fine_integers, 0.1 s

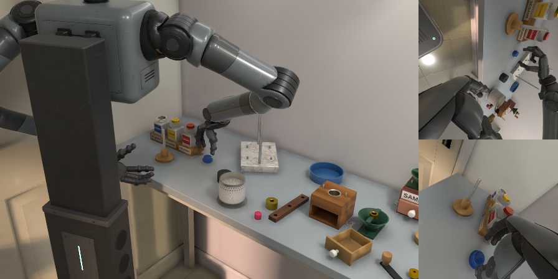R 399 -177 58, -1 0 -100, 56 83 0, 52, tips 17 13 124, 27 81 125, 6 81 125, -13 40 66. L 99 -67 143, 20 -91 35, -35 27 90, 96, tips 17 13 122, 29 -106 123, 6 -107 125, -18 -107 121. Base. Camera -967 -680 818, 84 30 -45, 34 -94 0
39900,-17704,5817,-9165,-29967,-37,5161,1672,1286,12351,2666,8100,12470,560,8094,12476,-1310,4010,6640,9935,-6725,14306,12216,-437,4414,9600,1692,1270,12194,2906,-10600,12348,560,-10692,12459,-1799,-10702,12099,0,0,0

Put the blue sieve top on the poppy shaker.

39920,-17787,5537,-9171,-29971,-21,4982,1669,1537,12351,2662,7858,12470,560,7846,12474,-1329,4008,6650,9956,-6717,14307,12215,-437,4415,9600,1692,1270,12194,2906,-10600,12348,560,-10691,12459,-1799,-10702,12099,-1,-2,-1
